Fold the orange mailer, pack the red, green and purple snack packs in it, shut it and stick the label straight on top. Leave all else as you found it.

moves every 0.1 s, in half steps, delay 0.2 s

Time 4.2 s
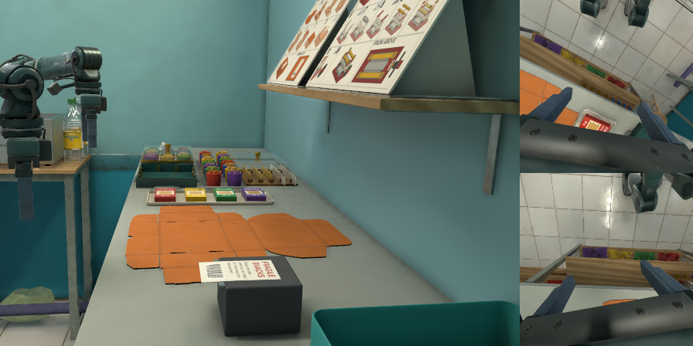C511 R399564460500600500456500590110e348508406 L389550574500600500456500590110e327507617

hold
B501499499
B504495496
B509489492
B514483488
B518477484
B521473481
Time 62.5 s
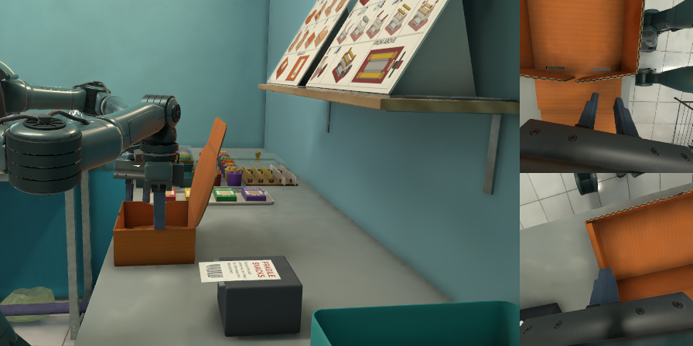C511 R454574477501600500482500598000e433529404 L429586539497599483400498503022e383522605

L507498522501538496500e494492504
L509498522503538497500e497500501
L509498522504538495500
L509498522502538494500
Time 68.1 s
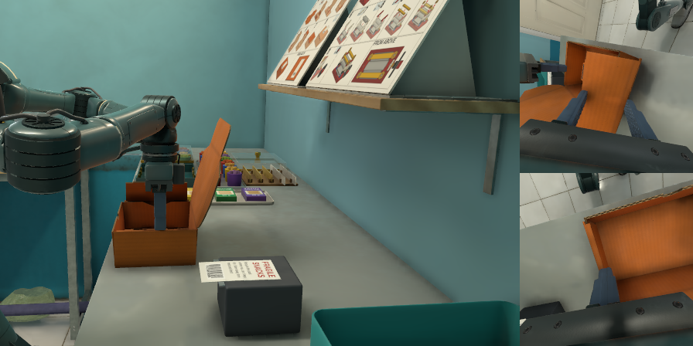C511 R455574476502600499483502599000e433529404 L443570530515566426488575565063e372526611

L505536474531500508500
L505514491534500505496
L503512497536500506492
L502516501538500507500
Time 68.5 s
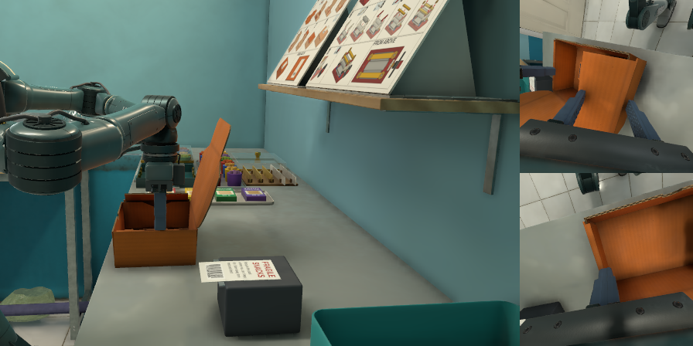C511 R455574476502600499483501599000e433529404 L444574523510580441485560579069e382521606

L502518501538500507494
L503520503538500507500e542466464
L503524503538500507493e544468458
L502522505536500506500e540472459
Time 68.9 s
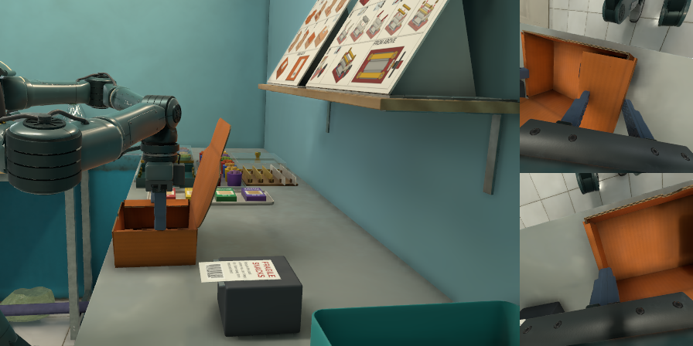C511 R455574476502600499483501599000e433529404 L444577523507592462483539591056e389517601

L502524507533500507490
L501524509532500507500
L499526508528500505494
L499534510521500505500
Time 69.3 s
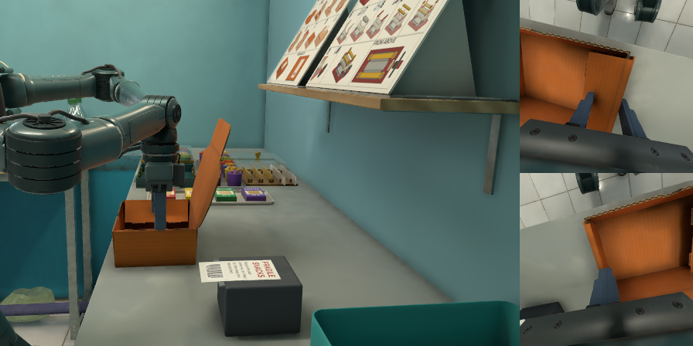C511 R455574476502600499483501599000e433529404 L444581524502599489482511598039e399510590

L499540508513500505500
L500542506
L501534504
L500522506
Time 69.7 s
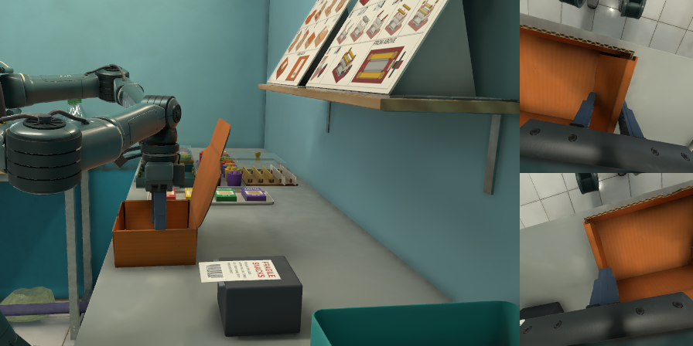C511 R455574476502600499483501599000e433529404 L443588526500600500482500598036e402511586

L501510511500500500486
L499504516
L498504518
L499504516504500501490
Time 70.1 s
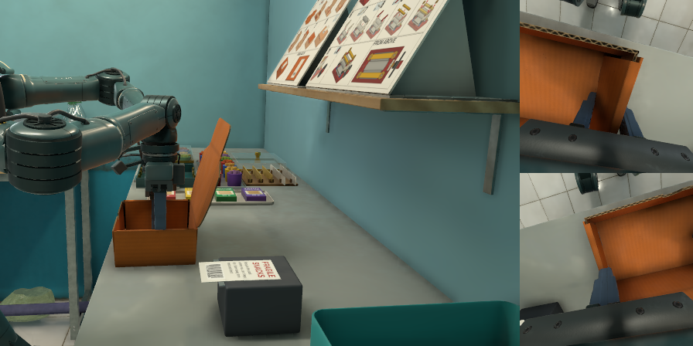C511 R455574477501600500483500598000e434529405 L443590526500600498482502598029e402513586

L501504511504500501490
L499504508504500501490
L501506504502500501491
L501506503502502501493
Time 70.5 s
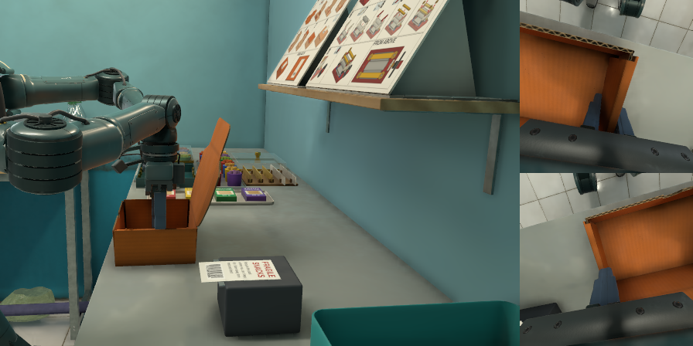C511 R455574477501600501483500598000e433529405 L443590528500600498481502598015e401513588

L503506499502502501495
L503506499502502501495
hold
L501508498
